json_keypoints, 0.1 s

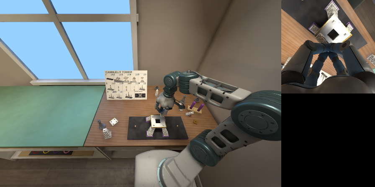R 385 18 221, -1 5 -100, -1 100 5, 0, tips 0 -8 156, 9 0 157, 0 10 158, -9 0 157. Base. Head 0 45. Camera 22 163 754, 71 0 -71, 0 -100 0
{"arm": {"points": [386.1, 12.4, 340.4, 385.3, 8.0, 220.1, 385.2, 28.0, 221.0], "thumb": [0.0, -8.2, 156.4], "index": [9.0, 0.0, 157.4], "middle": [0.0, 10.3, 157.7], "ring": [-9.5, 0.0, 157.3]}, "base": [0.0, 0.0, 0.000], "head": [0.001, 0.788]}

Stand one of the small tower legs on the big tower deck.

{"arm": {"points": [385.9, 12.3, 338.9, 385.3, 8.0, 218.5, 385.1, 28.0, 219.5], "thumb": [0.0, 23.8, 131.4], "index": [-38.0, 1.0, 107.4], "middle": [0.0, -38.9, 107.4], "ring": [37.5, 1.0, 108.2]}, "base": [0.1, 0.0, 0.000]}
